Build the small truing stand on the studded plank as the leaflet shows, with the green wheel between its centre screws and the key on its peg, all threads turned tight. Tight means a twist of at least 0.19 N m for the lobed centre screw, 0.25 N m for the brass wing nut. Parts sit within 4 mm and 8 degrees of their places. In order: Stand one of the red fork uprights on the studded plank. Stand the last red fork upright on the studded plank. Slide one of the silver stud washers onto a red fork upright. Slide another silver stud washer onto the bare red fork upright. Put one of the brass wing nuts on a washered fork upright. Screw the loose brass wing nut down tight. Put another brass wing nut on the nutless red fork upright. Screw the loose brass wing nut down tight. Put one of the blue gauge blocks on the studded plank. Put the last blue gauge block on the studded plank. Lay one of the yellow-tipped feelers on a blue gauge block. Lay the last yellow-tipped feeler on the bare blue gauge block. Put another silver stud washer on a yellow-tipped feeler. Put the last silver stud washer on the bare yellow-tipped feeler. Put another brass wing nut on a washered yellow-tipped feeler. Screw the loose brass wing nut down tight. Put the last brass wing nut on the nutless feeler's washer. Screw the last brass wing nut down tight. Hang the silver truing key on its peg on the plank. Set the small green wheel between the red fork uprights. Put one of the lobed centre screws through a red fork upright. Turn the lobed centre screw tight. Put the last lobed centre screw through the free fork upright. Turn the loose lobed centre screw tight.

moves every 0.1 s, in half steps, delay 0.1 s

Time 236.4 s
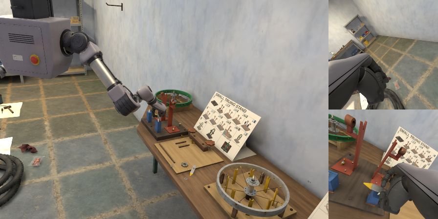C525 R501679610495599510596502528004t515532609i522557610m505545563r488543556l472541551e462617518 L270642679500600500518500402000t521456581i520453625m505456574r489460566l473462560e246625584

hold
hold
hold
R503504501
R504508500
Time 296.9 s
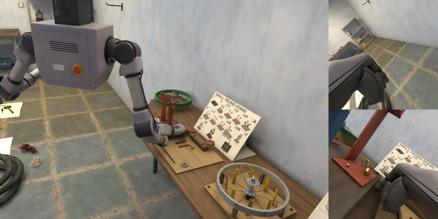C525 R539707603537586533565450557000t521544580i521550625m505544574r489540566l473537560e487639505 L327642652500600500518500402000t521456581i520453625m505456574r489460566l473462560e303625556

R477502488i500495498
R476502487
R478500490i500501500
R481498491
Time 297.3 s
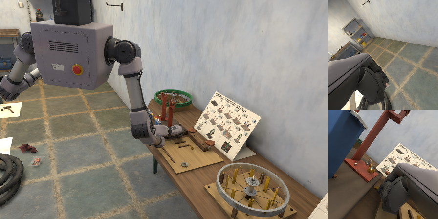C525 R534708600537587533565450557000t521544580i520544623m505544574r489540566l473537560e483639502 L327642651500600500518500402000t521456581i520453625m505456574r489460566l473462560e303625556

R487492495
R494484496
R503468492
R506454489
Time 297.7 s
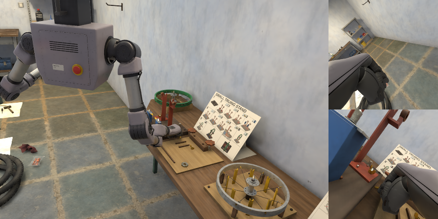C525 R532705599537587533565450557000t521544580i520544623m505544574r489540566l473537560e482639500 L327642651500600500518500402000t521456581i520453625m505456574r489460566l473462560e303625556

R506460489
R503470497
hold
hold
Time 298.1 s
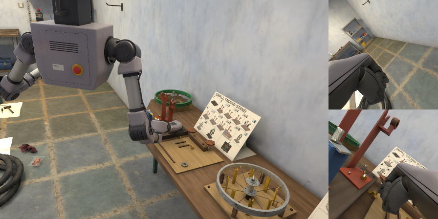C525 R533698597537587533565450557000t521544580i520544623m505544574r489540566l473537560e482638495 L327642651500600500518500402000t521456581i520453625m505456574r489460566l473462560e302625556

R500500500
hold
Ri500502501
Rt500501507i501510503
Rt498493528i503529506
Rt495469543i504547504
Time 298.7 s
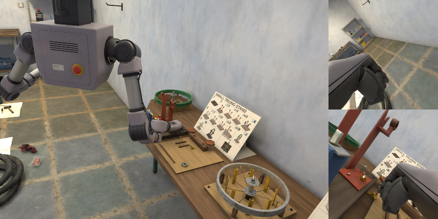C525 R533698597537587533565450557000t521544584i521549625m505544574r489540566l473537560e482638495 L327642651500600500518500402000t521456581i520453625m505456574r489460566l473462560e303625556

Rt495450535i505547500
Rt496452515i503534495
Rt499472501
Rt500487498
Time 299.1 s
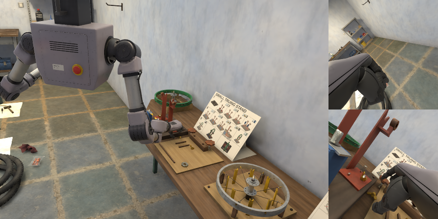C525 R533698597537587533565450557062t515496625i525601626m505544574r489540566l473537560e482638495 L327642651500600500518500402000t521456581i520453625m505456574r489460566l473462560e303625556

Rt500495499
hold
hold
R503500501497504503500t500502500i500494501
R506502504497510508500t500505501i499491501
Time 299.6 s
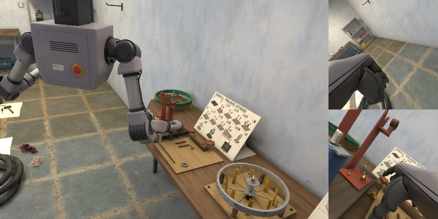C525 R533698597537587533565450557072t515488623i526604624m505544574r489540566l473537560e482638495 L327642651500600500518500402000t521456581i520453625m505456574r489460566l473462560e303625556

R507502506496514511500t500508501i499489501
R506502504496514511500t499510501i499489500
R505502502497514512500t499511500i499489500
R506502504497512512500t500511500i499489500
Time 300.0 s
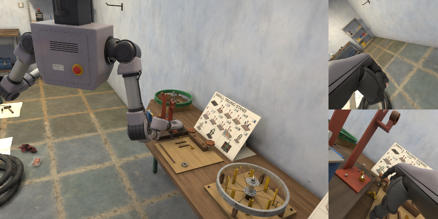C525 R535698598534590528573456553057t515496624i525592626m505544574r489540566l473537560e480639498 L327642652500600500518500402000t521456581i520453625m505456574r489460566l473462560e303625556

R506502504497512512500t500510500i499490500
R506502504496514511500t500511500i499490500
R506502504498514510500t500511500i499489500
R506502504499514512500t500511500i499489500
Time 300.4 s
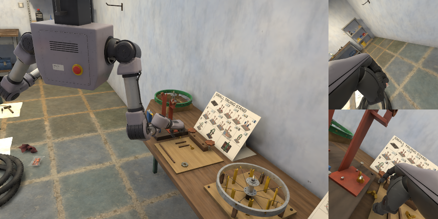C525 R536699598528593523582464546035t515511624i523577626m505544574r489540566l473537560e478640502 L327642651500600500518500402000t521456581i520453625m505456574r489460566l473462560e303625556

R506504504499514512500t500509500i499489500
R506504504499512512500t500508500i500495500
R506502504499512512500t500509500i500495500
R507502501499512512500t500503500i500498500
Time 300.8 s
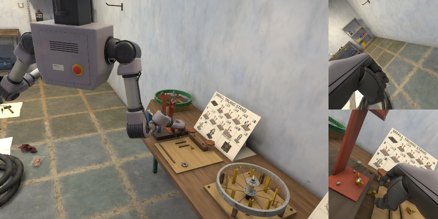C525 R537700599523595521587471539019t515521624i522566626m505544574r489540566l473537560e478641505 L327642651500600500518500402000t521456581i520453625m505456574r489460566l473462560e303625556

R508502503499514512500t500507498i499489497m500500499r500500499l500500499
R506502504499514512500t500501500i500499500m500499500r500500499
R506502504501512511500t500503500m500500501r500499500
R506504504501512511500m500500501r500500501
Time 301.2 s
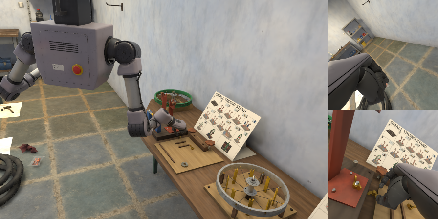C525 R538700599516597518593479531008t515528623i522559624m505544574r489540566l473538559e479641508 L327642651500600500518500402000t521456581i520453625m505456574r489460566l473462560e303625556

R508504503501514511500t501506499i500494498m500500499r500500499
R508502503501514513500t502516496i499483494m500500497r500500497l500500498
R505502502501512513500t500499500i500501500m500500499r500501500l500500501
R505502502501512511500t499496501m500500501r500500501l500500501
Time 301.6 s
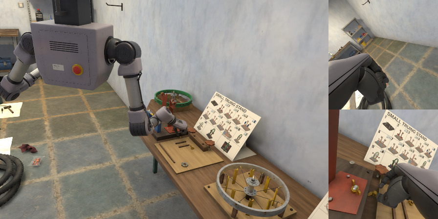C525 R539701600510598518597486522001t516534623i521556623m505543573r489540565l473537559e481642511 L327642652500600500518500402000t521456581i520453625m505456574r489460566l473462560e303625556

R503502501501508506500
hold
hold
R500500500
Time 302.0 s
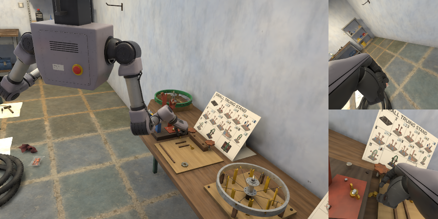C525 R539702600506598519598491516008t515530624i522562625m505543574r489540566l473537559e482641513 L327642651500600500518500402000t521456581i520453625m505456574r489460566l473462560e303625556

R501502502
R498516505500506500500
R498530510500512500500
R496532511
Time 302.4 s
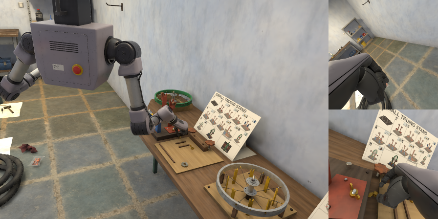C525 R539704601506598518599491514008t515530624i522563625m505543574r489540566l473538559e480642516 L327642651500600500518500402000t521456581i520453625m505456574r489460566l473462560e303625556

R500524504
R501518497
R499512498
hold
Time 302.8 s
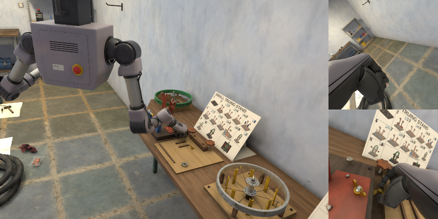C525 R539708602507598518599491511008t515530624i522563625m505543574r489540566l473538559e480642518 L327642651500600500518500402000t521456581i520453625m505456574r489460566l473462560e303625556

hold
Rt501503501i500496501
hold
Rt501504501i500495500
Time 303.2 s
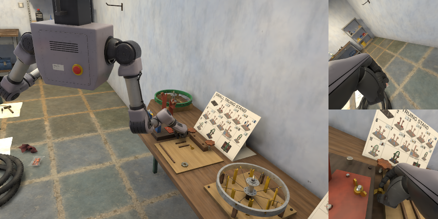C525 R539708602507598518599491511006t514531625i522560626m505543574r489540566l473538559e480642518 L327642651500600500518500402000t521456581i520453625m505456574r489460566l473462560e303625556

Rt501506500i500494499
Rt501506500i500493500
Rt500507500
hold
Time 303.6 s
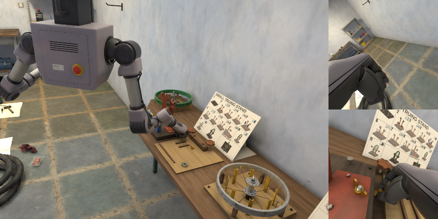C525 R539708602507598518599491511000t515535625i521555627m505543574r489540566l473538559e480642518 L327642651500600500518500402000t521456581i520453625m505456574r489460566l473462560e303625556

Rt501506498i500494497
R501506497t502510496i499490495m500500497r500500498l500500498
Rt502514495i499488494r500500497
R501498497m500500497l500500497
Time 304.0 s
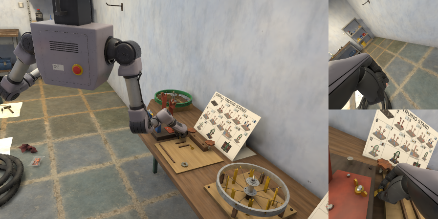C525 R539708602507598518599491511000t514537625i521552625m505543572r489540564l473538558e480642518 L327642652500600500518500402000t521456581i520453625m505456574r489460566l473462560e303625556

R501486497m500500497r500500497
R498466495500500500500t503510497i499491497m500500497r500500497l500500498
R495452494t503506498i499495498m500500497l500500498
R496466495t503505499m500500497r500500497l500500498
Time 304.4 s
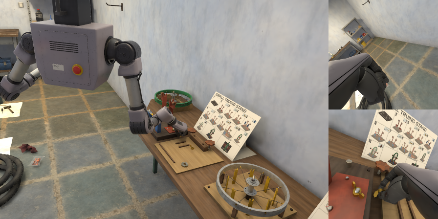C525 R539704601507598518599491511000t513537624i521553625m505543569r489540561l473538556e480642516 L327642651500600500518500402000t521456581i520453625m505456574r489460566l473462560e302625556

R499486498r500501498l500501498
Rm500501499
Ri500495499r500501500
hold
